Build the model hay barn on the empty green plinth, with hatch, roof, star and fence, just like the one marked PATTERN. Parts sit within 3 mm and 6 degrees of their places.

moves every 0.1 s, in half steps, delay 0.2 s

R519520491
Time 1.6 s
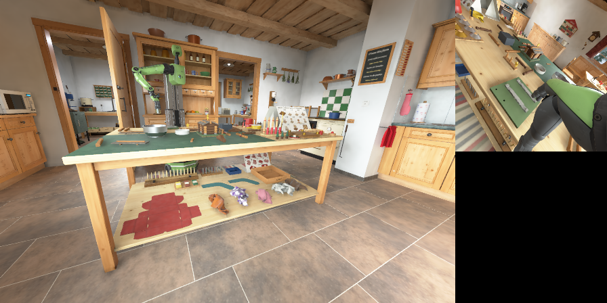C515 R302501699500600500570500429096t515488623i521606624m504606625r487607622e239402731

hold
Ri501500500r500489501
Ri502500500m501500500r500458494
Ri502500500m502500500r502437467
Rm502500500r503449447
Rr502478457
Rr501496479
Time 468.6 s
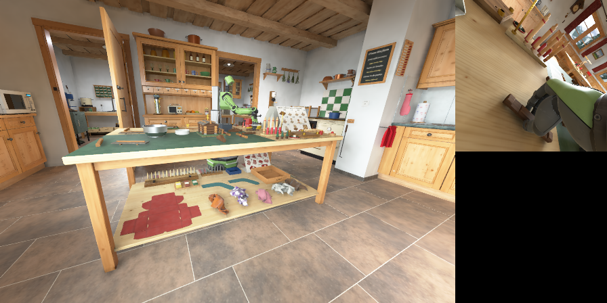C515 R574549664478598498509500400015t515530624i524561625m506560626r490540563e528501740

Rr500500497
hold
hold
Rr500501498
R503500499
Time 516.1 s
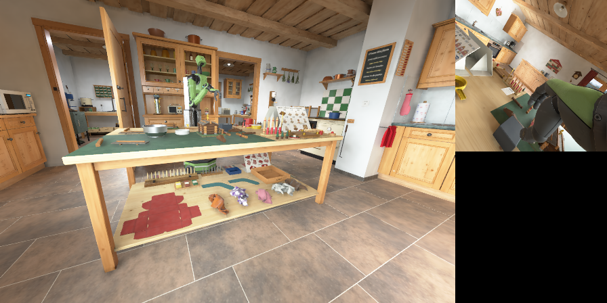C515 R476470704523594474569466436050t515515624i523579625m506579625r490540566e404487746

R493568578522482523500
R491566568521486521500
R492554558519488517500
R495538541514490513500
R498526528509494509500
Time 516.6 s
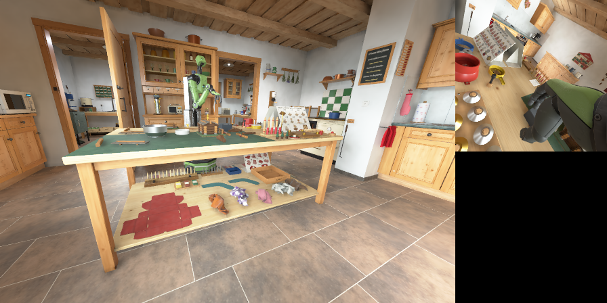C515 R473483725507600494583491444050t515515624i523579626m506579625r490540566e408491763

R501514513
R503508503
hold
hold
hold
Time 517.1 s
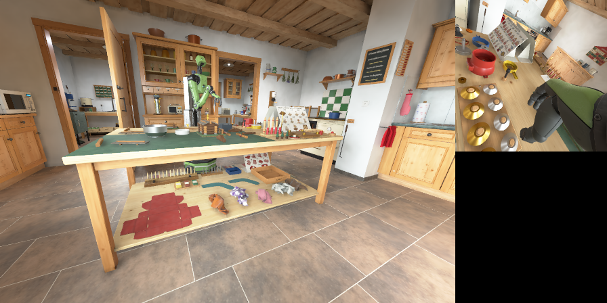C515 R472488731502600499585498447050t515515624i523579626m506579625r490540566e408491766

hold
hold
R505502498
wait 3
B500500502
B500500508
B500500518
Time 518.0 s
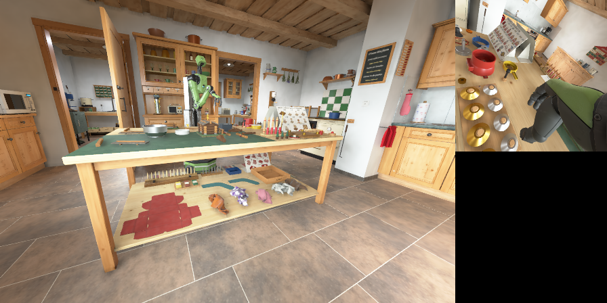C515 R473487731502600499585498447050t515515624i523579626m506579625r490540566e408491766

B500500528
R504504500500498500500 B500500537
B500500545
R503504499 B501500555
B502500564
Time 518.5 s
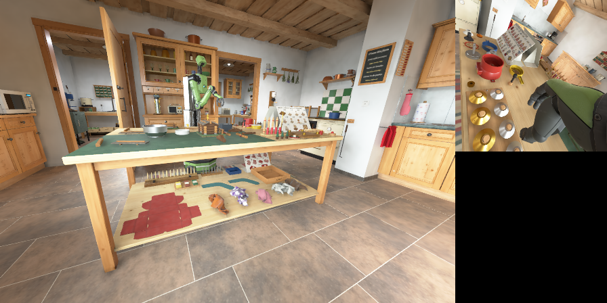C515 R480487738502600499589498455050t515515624i523579625m506579625r490540566e412491767

B501500569
B499500572
B499500576
R501500507 B499500580
B500500584
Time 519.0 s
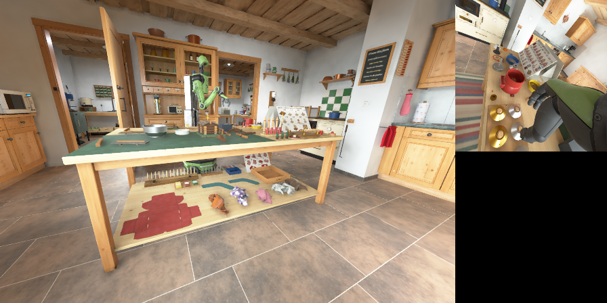C515 R498488759502600500598498478050t515515624i523579626m506579625r490540566e422492773

B500500585
B500500585
B499500584
B500500583
B500500579
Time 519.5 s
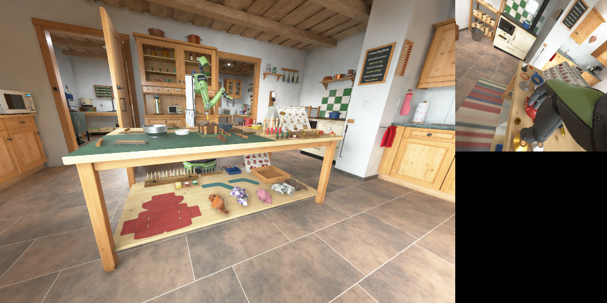C515 R513488792502600501600498508050t515515624i523579626m506579625r490540566e436492782

B500500575
B500500571
R514504430 B500500564
B500500557
B500500550
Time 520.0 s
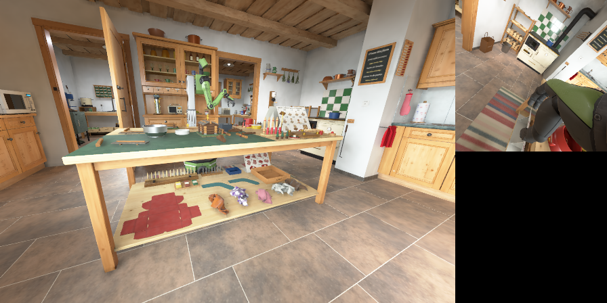C515 R514487831502600500594498535050t515515624i523579626m506579625r490540566e445492795

B500500542
R522502455 B500500533
B500500523
B500500514
R526504457502500501500
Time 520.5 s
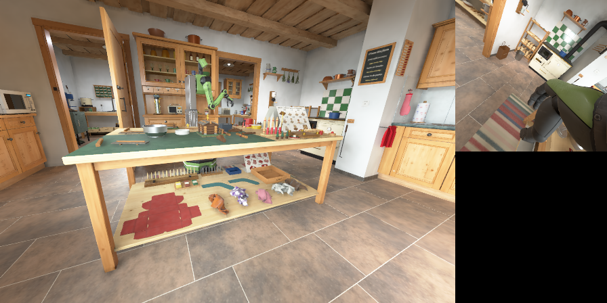C515 R511487849502600500587498549050t515515624i523579626m506579625r490540566e449492803

hold
R524502456
hold
hold
hold
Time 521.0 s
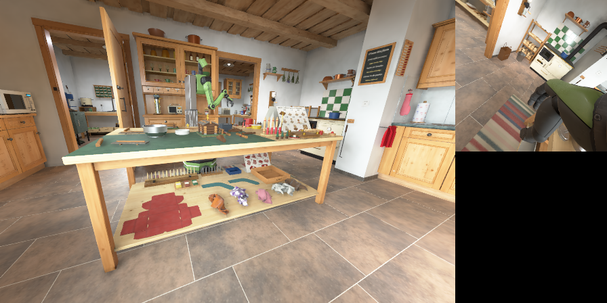C515 R510488851502600500586498550050t515515624i523579626m506579625r490540566e449492804

hold
hold
B503500500
B508500500
B514500500
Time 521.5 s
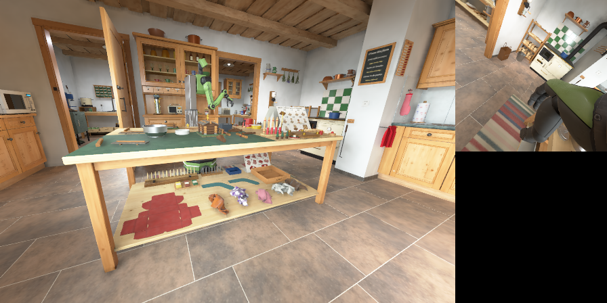C515 R511488850502600500587498550050t515515624i523579626m506579625r490540566e449492804

B519500500
B524500499
B529500499
B534500499
B538500499
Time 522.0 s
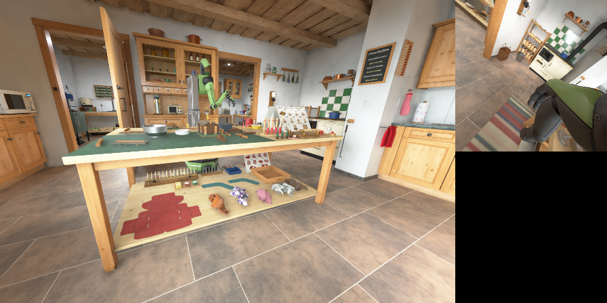C515 R518488855502600501587498550050t515515624i523579626m506579625r490540566e456492808

B543500499
B547500499
B552500499
B556500499
B559500499
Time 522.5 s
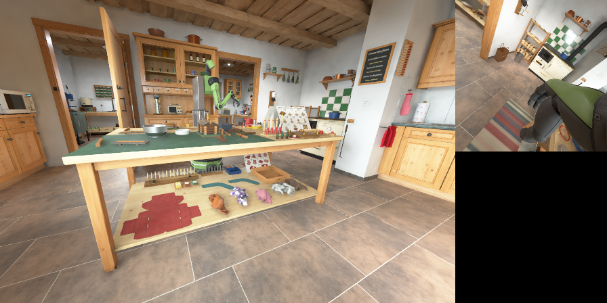C515 R537488866502600501587498550050t515515624i523579625m506579625r490540566e474492818

B562500499
B565500498
B568500498
B571500498
B572500499
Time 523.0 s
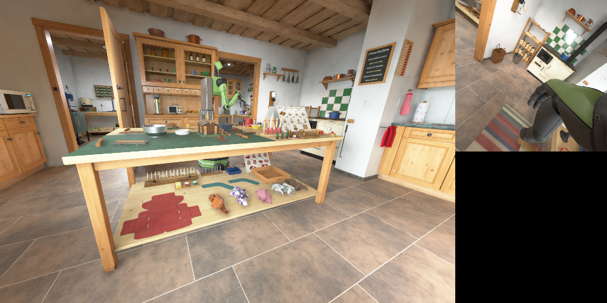C515 R568487883502600501587498549050t515515624i523579626m506579625r490540566e507492837

B574500499
B576500498
B577500498
B577500498
B578500498
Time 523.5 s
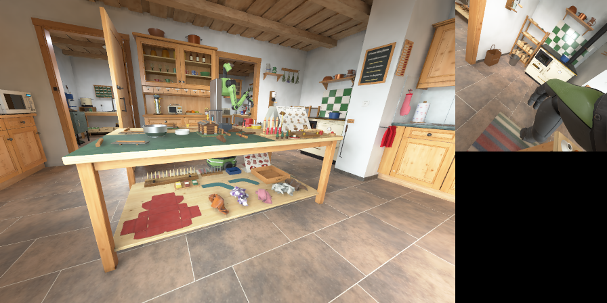C515 R599488900502600500587498549050t515515624i523579626m506579625r490540566e534492852

B578500498
B577500499
B576500499
B576500498
B574500498
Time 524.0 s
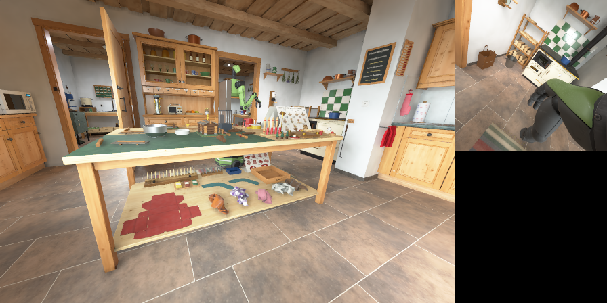C515 R638488921502600500587498548050t515515624i523579625m506579625r490540566e576492876

B572500498
B570500499
B568500499
B565500499
B562500498
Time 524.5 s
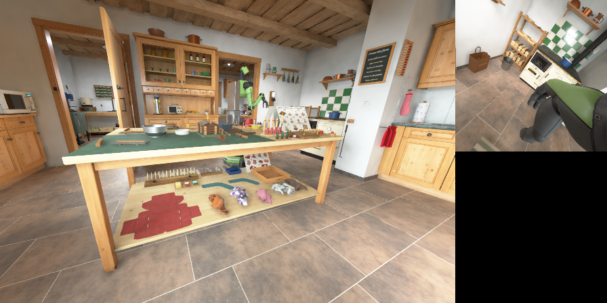C515 R671488939502600500588498548050t515515624i523579626m506579625r490540566e609492894

B559499498
B555499499
B550500501
B546500502
B542500499
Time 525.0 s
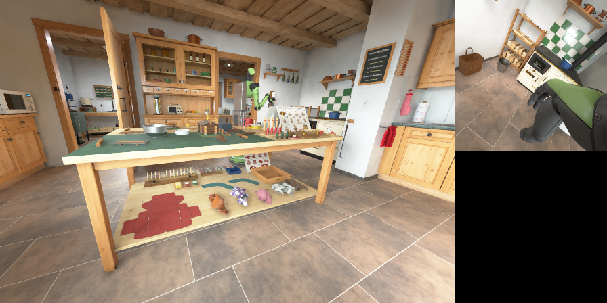C515 R698488953502600500588498548050t515515624i523579626m506579625r490540566e635492908

B537500498
B533500499
B528500500
B523500500
B517500500
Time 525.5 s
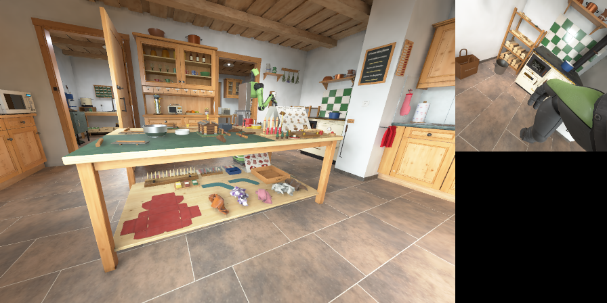C515 R714488962502600500588498547050t515515624i523579626m506579625r490540566e651492917

B512500499
B507500500
hold
hold
hold
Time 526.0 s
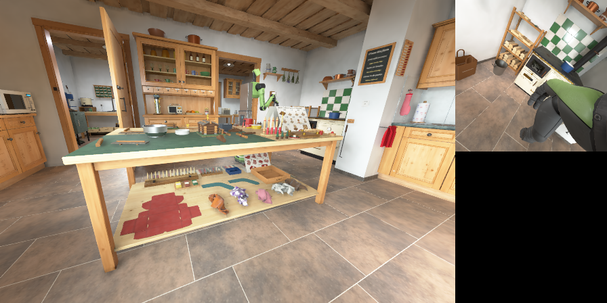C515 R719488965502600500588498547050t515515624i523579626m506579625r490540566e656492920

B501500499
B504500496
B509500491
B514500485
B520500479
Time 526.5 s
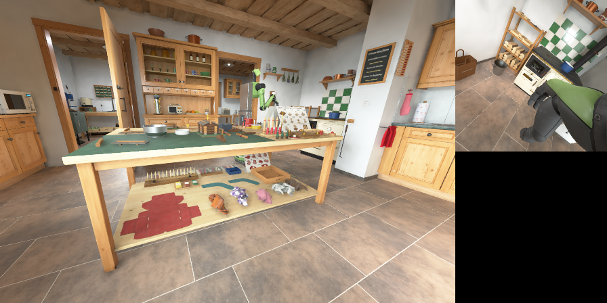C515 R721487964502600500589498546050t515515624i523579626m506579625r490540566e658492920

B526499474
R525504454 B531499469
B535499465
B540499460
B546498454
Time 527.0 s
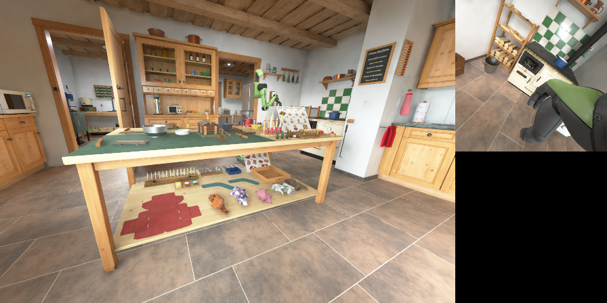C515 R733488959502600500592498539050t515515624i523579625m506579625r490540566e665492921

B550498449
B554497446
B557497442
B561496439
R510502448 B564496436
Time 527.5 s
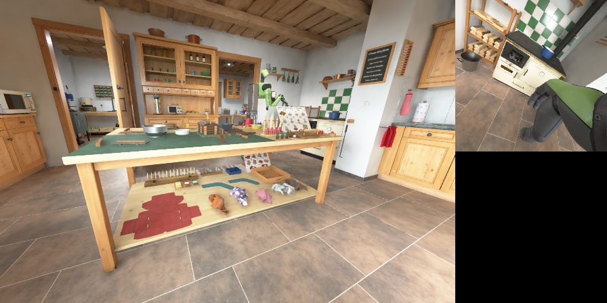C515 R758488947502600500598498521050t515515624i523579626m506579625r490540566e683492921

B568496433
B570495431
B572495427
B574495426
B575494425
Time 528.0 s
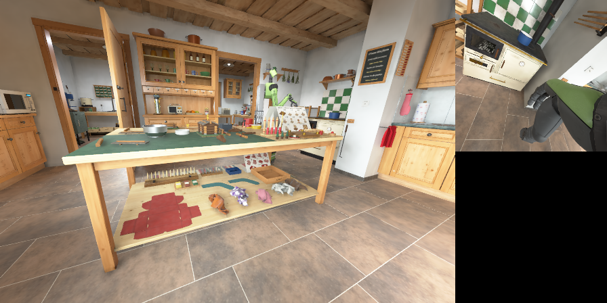C515 R788488922502600499600498497050t515515624i523579626m506579625r490540566e708492916

B576494423
B577494424
B578494425
B578494423
B577494424
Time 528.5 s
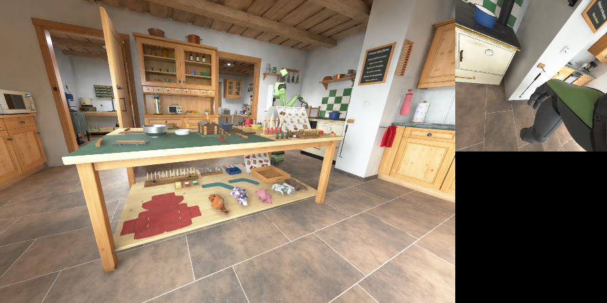C515 R812488883502600499595498469050t515515624i523579626m506579625r490540566e734492902

B575494425
B574494427
B572494429
B570495431
B568495434
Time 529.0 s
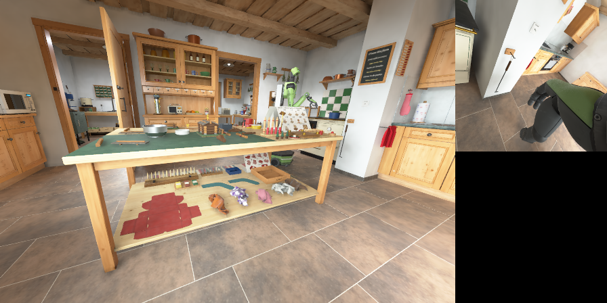C515 R824488835502600499581498442050t515515624i523579626m506579625r490540566e758492878

B566495436
B563495439
B559496443
B555497447
B551497451
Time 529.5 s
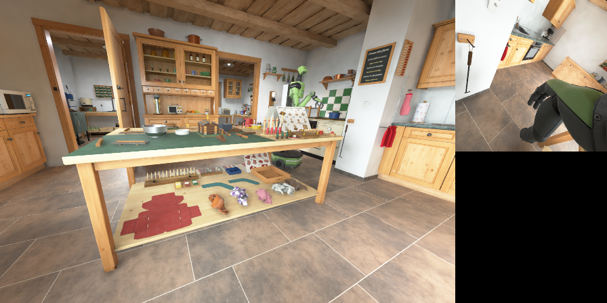C515 R825488802501600498567498426050t515515624i523579626m506579625r490540566e770492858

B547497454
R497498503 B542498460
B538498467
B534499472
B528499477
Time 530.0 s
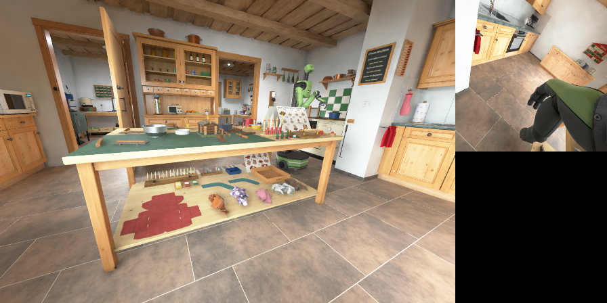C515 R820488775501600498552498415050t515515624i523579626m506579625r490540566e777492839

B523499482
R500498504 B518499486
B512500492
R502500501 B506500496
hold
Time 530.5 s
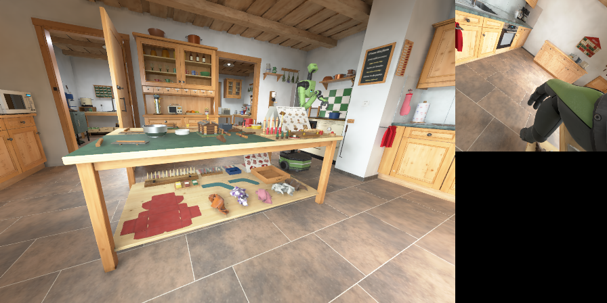C515 R816488762501600498545498411050t515515624i523579625m506579625r490540566e779492829

hold
hold
hold
hold
hold
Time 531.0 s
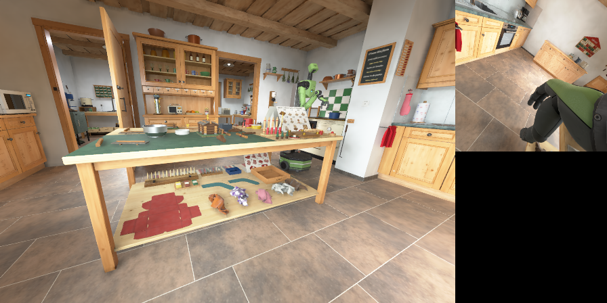C515 R816488762501600498545498411050t515515624i523579626m506579625r490540566e779492828

hold
hold
hold
hold
B501500500
B504500500
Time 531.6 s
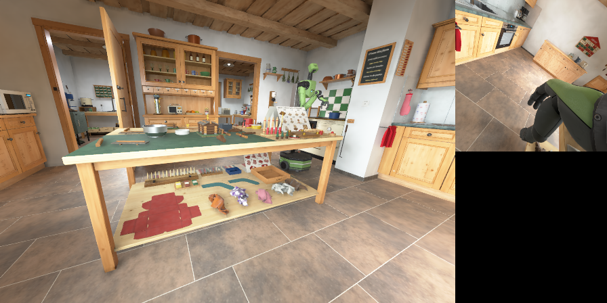C515 R816488761501600498545498411050t515515624i523579626m506579625r490540566e779492828

B510500500
B516500501
B522500502
B527500502
B532500503
